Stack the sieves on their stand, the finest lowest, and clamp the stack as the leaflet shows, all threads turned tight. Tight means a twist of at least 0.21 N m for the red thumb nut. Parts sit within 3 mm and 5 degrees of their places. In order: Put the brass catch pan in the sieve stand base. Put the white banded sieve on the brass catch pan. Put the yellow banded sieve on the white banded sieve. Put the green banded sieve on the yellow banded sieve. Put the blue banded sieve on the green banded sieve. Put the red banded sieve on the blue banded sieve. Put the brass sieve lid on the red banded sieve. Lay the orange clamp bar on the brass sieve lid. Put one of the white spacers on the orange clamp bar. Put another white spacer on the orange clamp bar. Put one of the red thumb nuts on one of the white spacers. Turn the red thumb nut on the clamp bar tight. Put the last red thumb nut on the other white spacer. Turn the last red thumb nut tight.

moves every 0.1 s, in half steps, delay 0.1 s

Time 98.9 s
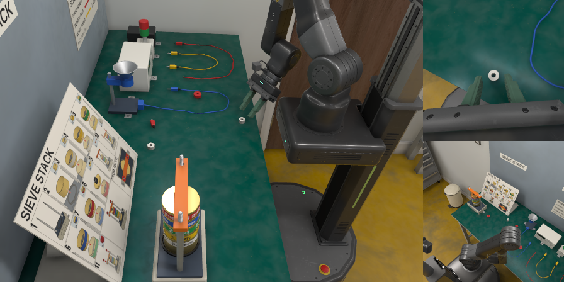C543 R545696490450581469447500585038e560556527

R484528488
R489520490
R495510493
hold
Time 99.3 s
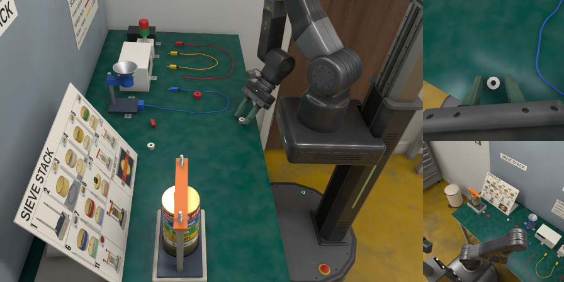C543 R541702488450581469447500585038e552565533

hold
R503500499500500500462
R501500498
hold
hold
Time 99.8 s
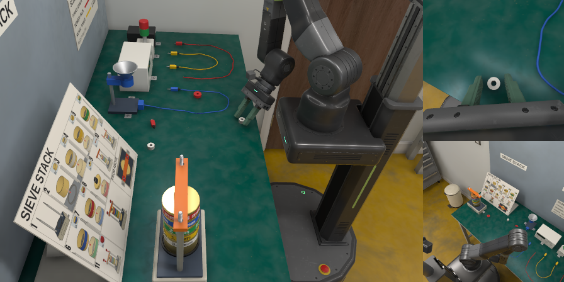C543 R541702488450581469447500585033e551566533

hold
hold
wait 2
R501482498
R500460496502502501500
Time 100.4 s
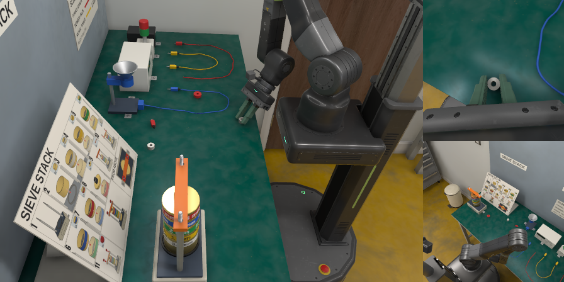C543 R541702488450581469447501585021e552564531

R497438487502500501500
R493424479500498500500
R485418462500490500500
R479418443500484500500
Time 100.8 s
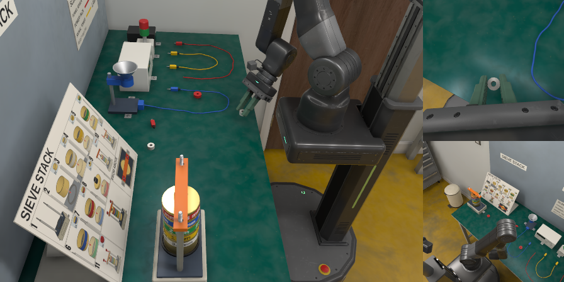C543 R540690486450581469447500585021e560549513

R474426427500480500500
R471436419500478500500
R468442415498476499500
R466446414498476499500
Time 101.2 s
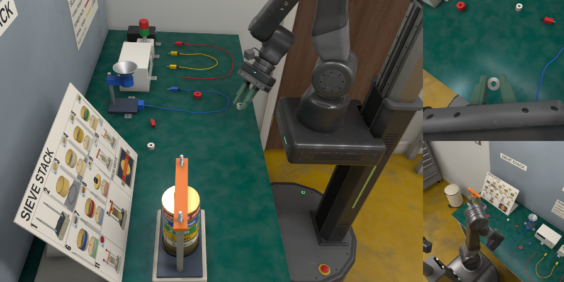C543 R534673469456581462433499575021e584534478

R465448412499478502500
R466452410497482501500
R466454410498484499500
R464454411498486499500
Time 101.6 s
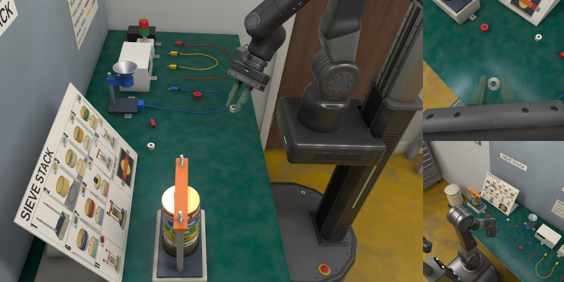C543 R526662450463581455423500563021e594532472

R464454411500488500500
R464456411499488502500
R464456411497490501500
R464456411498492499500
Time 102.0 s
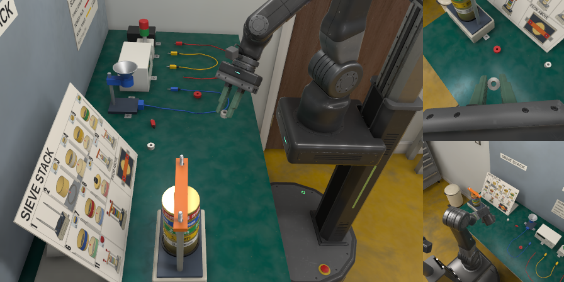C543 R519654433467581452417499556021e596532470

R464456411498494499500
R464458411
R462458410497498501500
R463456413499498502500
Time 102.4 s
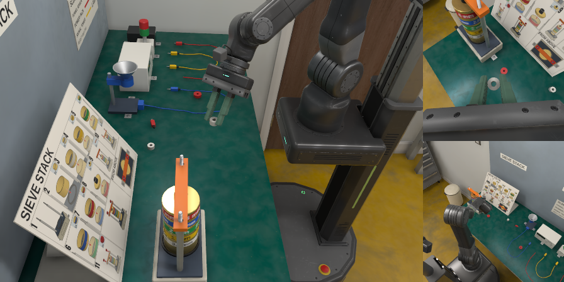C543 R510644411469581450415500553021e591533465

R463456413
R463458413
R465470418
R468482429
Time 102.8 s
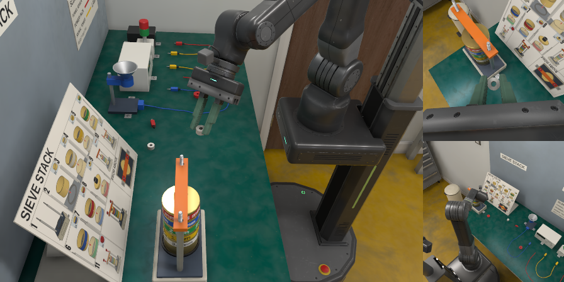C543 R501635392469581450415500552021e585534458

R475494447
R483504467
R492504485
hold
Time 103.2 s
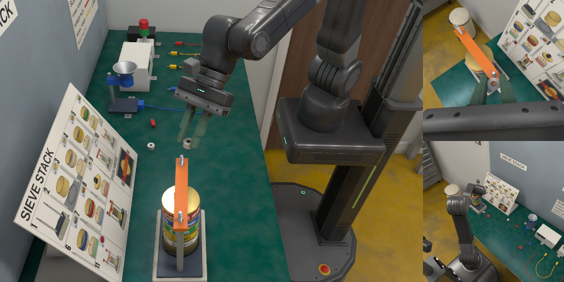C543 R496634382469581450415500552021e581536453

hold
hold
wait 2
R502498505
hold
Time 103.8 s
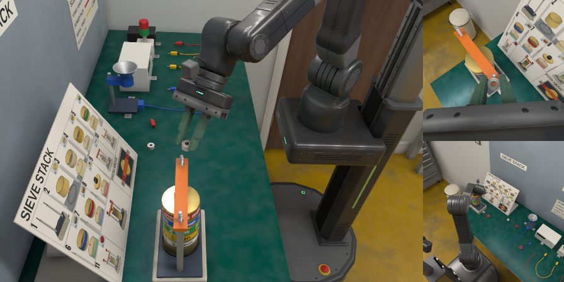C543 R496634382469581450415500552021e581536452

hold
R501500503
hold
R500500500
R495500491
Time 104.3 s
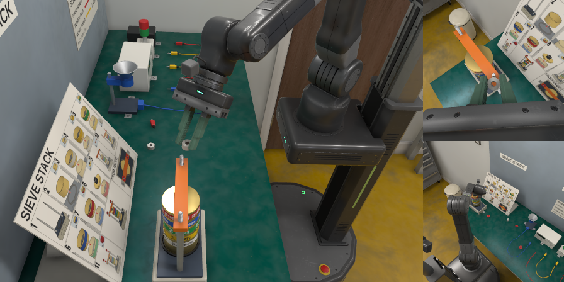C543 R496635382469581450415500552021e581536453

R488500483
R489504481
R491510487
R496514494
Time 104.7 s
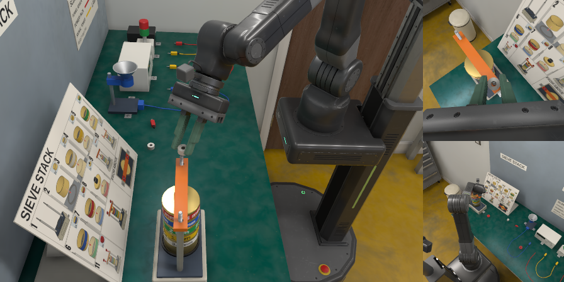C543 R494636379469581450415500552021e579537450

R500514500
R502518501
R501524503
R501526503
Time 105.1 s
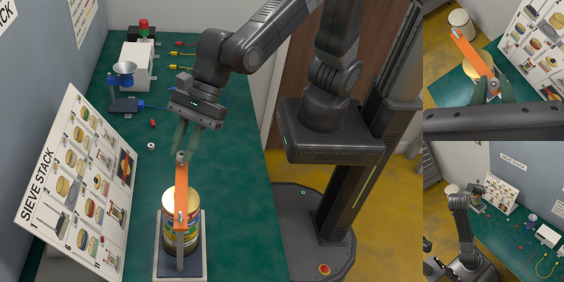C543 R493640378469581450415500552021e576538448

R501522503
R501512503
hold
hold
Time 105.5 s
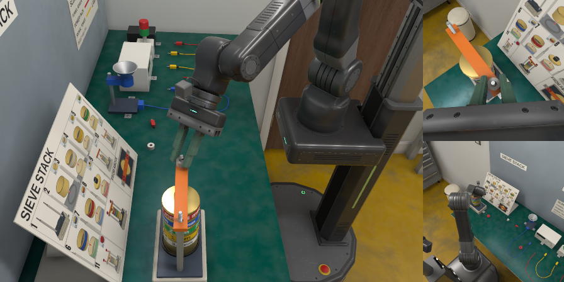C543 R493643378469581450415500552021e575539446

R502500501500500500513
hold
hold
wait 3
R501498503
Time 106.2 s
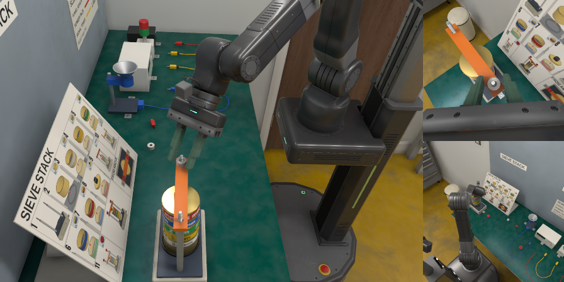C543 R493644378469581450415500552034e575539446

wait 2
R507484512
R512468526500498500503
R511460550500500500500
R505470572500502500500
R491498587498506499500
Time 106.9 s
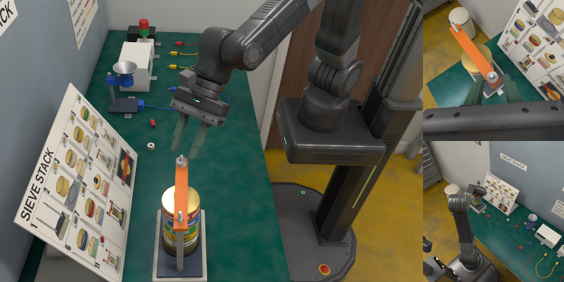C543 R495638385469581450415500552037e580536454

R476528593497506501500
R470548592497506501500
R471556591499506502500
R472560589499508502500
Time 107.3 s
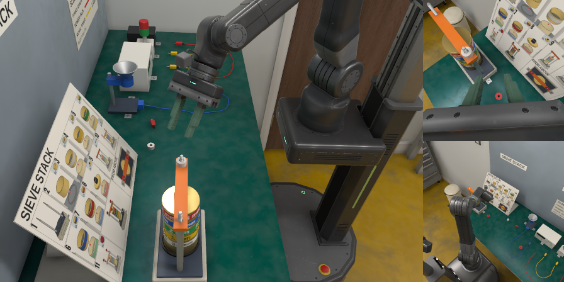C543 R491644405467580449417501556037e576536458

R475564588500508500500
R474564585499506502500
R475564583499506502500
R475566583497506501500
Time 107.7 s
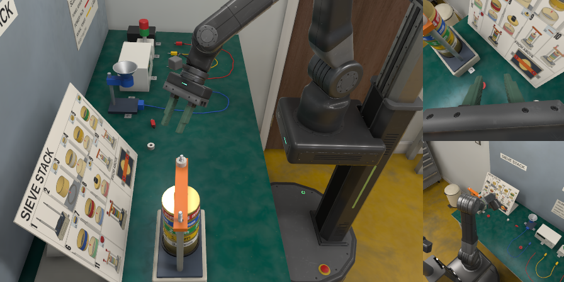C543 R486656421464579450419500559037e568539460

R476566584497506501500
R475564583499506502500
R475564583499506502500
R476566582499506502500
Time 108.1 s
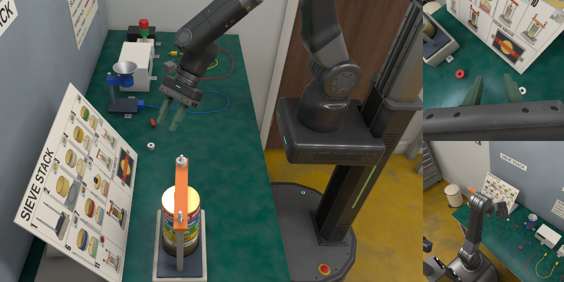C543 R480670439461578451422501563037e553544466

R475568577499506502500
R475568559
R475566541500504500500
R482552518502502501500
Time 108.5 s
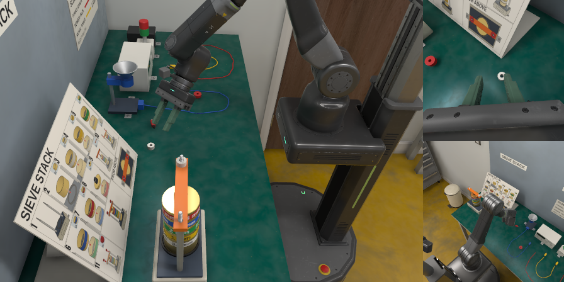C543 R474685455458577451424501566037e537554475

R488534501
R495516496
hold
hold
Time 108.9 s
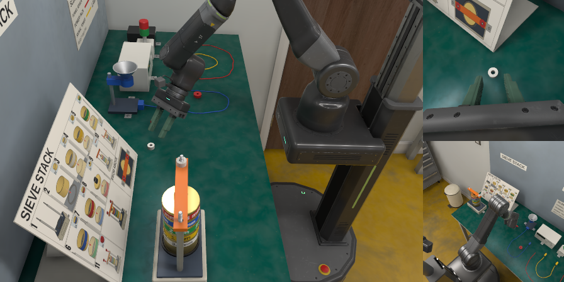C543 R471694457458577452425500566037e530560477

hold
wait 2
R502498496
hold
hold
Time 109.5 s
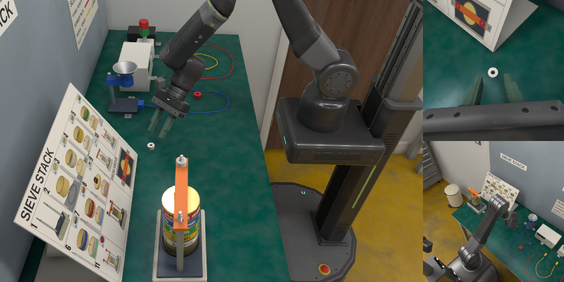C543 R471694456458577452425500566037e530560477

hold
R496510494
R489522486
R486530480
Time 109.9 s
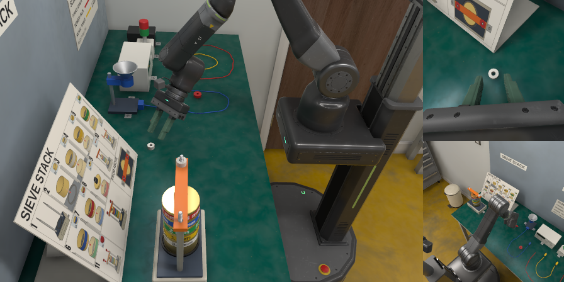C543 R470696455458577452425500566037e528562476

R486530480
R488526483
R490518488499498502463
R495510493
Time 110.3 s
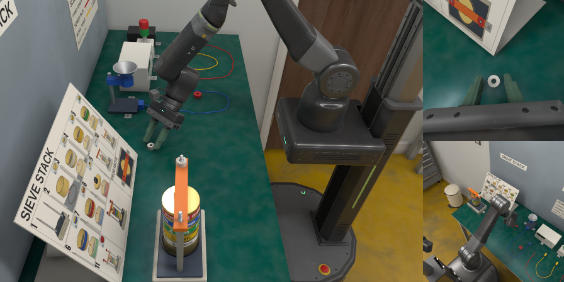C543 R467702451458577452425500566037e523567475

hold
hold
hold
hold
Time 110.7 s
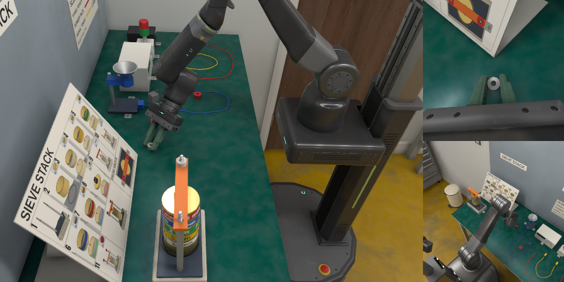C543 R466702451458577452425500566021e522568475

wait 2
R503480499500502500500
R503458499
R504434491
R509418482500498500500
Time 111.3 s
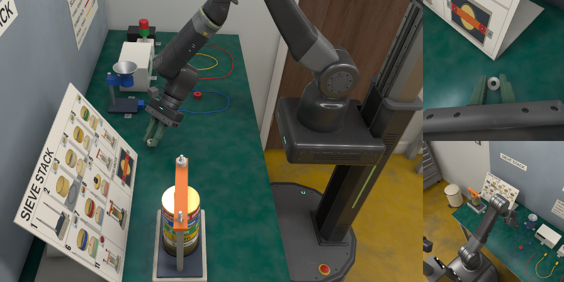C543 R467694450457577452425500566021e528562473

R517410466
R524410452500496500500
R529414441500494500500
R532416435500494500500
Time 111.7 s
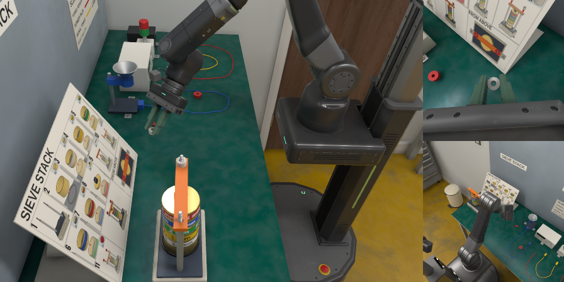C543 R471676441459577451423500564021e544549467

R534418432500494500500
R534420432500492500500
R534420432498492499500
R534420432498492499500
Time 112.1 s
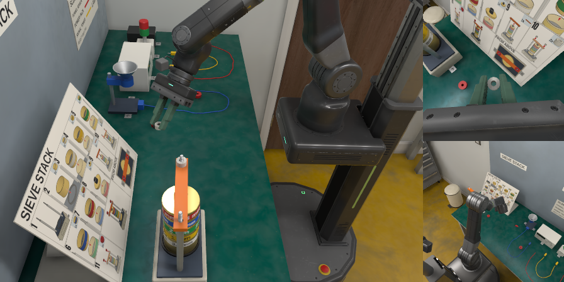C543 R478658426462577449420500560021e561541462

R532422431500492500500
R533424429500490500500
R533428423500490500500
R533434418500490500500
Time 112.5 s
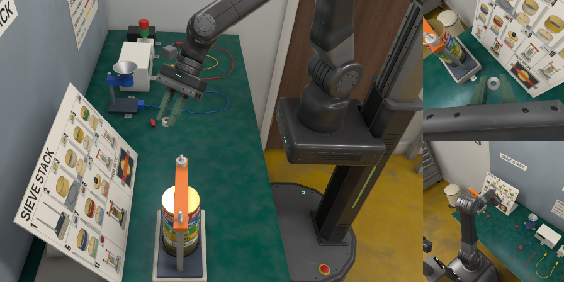C543 R483644412465577447417500555021e572537460

R532444413498488499500
R531454406497488501500
R529466401499488502500
R530474399500488500500
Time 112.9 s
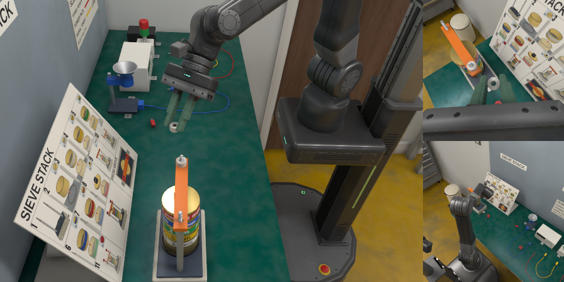C543 R490632390469577444412499547021e579536456

R526486397498488499500
R524496396498488499500
R523502393497490501500
R522504397497492501500
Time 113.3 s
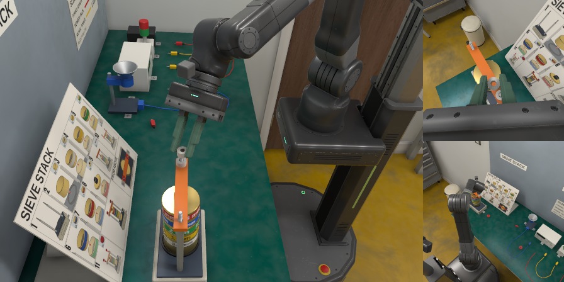C543 R495631367474577442408500540021e577538447

R517508406500494500500
R511510419500494500500
R502512441
R496512462
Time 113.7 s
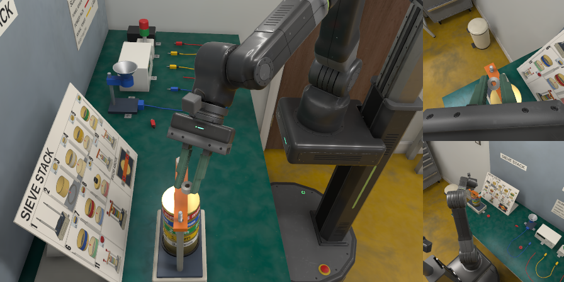C543 R497633350477577441407500536021e574542439

R497506483
hold
R501498503
hold
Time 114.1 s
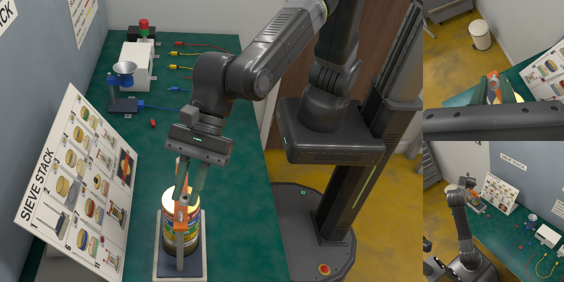C543 R497635346477577440407500536021e572544435

hold
hold
R502498505
hold
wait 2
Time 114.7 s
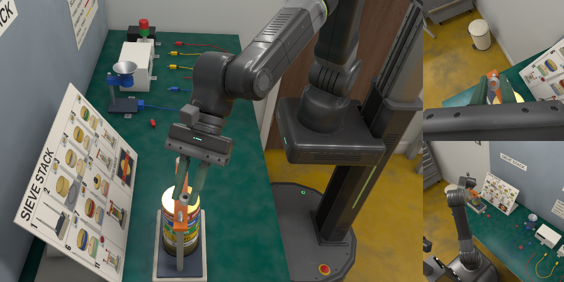C543 R497635347477577440407500536021e572544435

R496498489
R492500480
R493506479
R494508486
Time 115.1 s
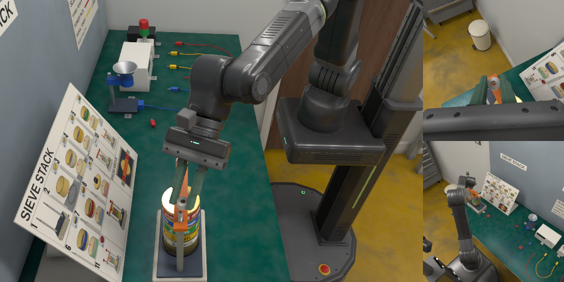C543 R495635344477577441407500536021e571545433

R496512494
R500514500
R503518504
R503524504
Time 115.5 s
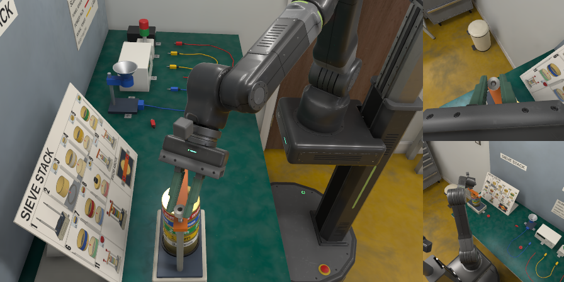C543 R495639342477577440407500536021e569546430

R502526501
R502522501
R501510503
R501502503
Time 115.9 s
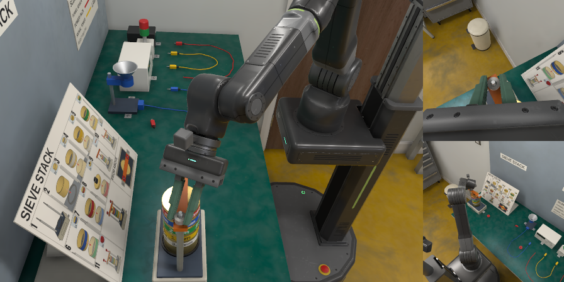C543 R495643342477577441407500536021e568548429

hold
hold
R502498501500502500513
hold
hold
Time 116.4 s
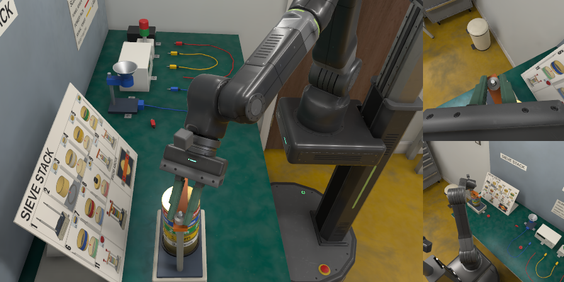C543 R495643342476577441407500537021e568548429

hold
hold
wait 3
R506484514
R511470528500498500510
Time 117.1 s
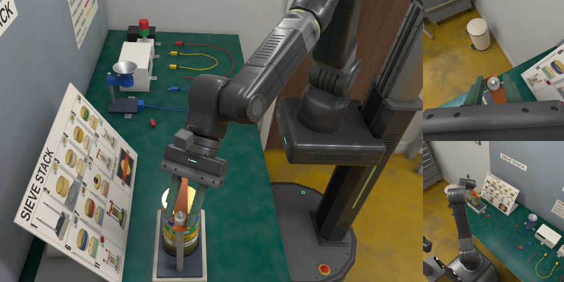C543 R495643342476577441407500537034e569547430

R521462548502494501500
R530466562506490501500
R540482573512482503500
R547502577518476504500
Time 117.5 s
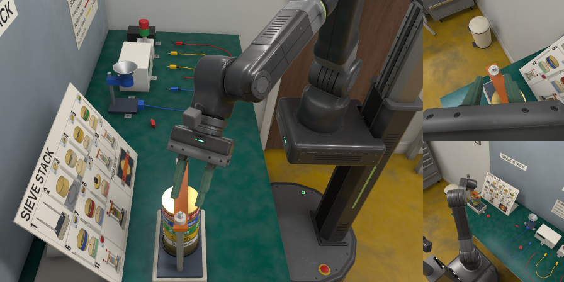C543 R500636353479578442405498532044e575541439

R548514579521472503500
R548516579522470504500
R546518583522470504500
R545520585522470504500
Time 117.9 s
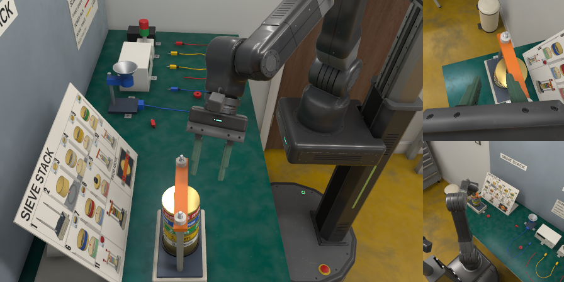C543 R510639369487586450401491511044e580537447

R539530588522472504500
R529540590523472503500
R512554588525474503500
R494566584525474503500
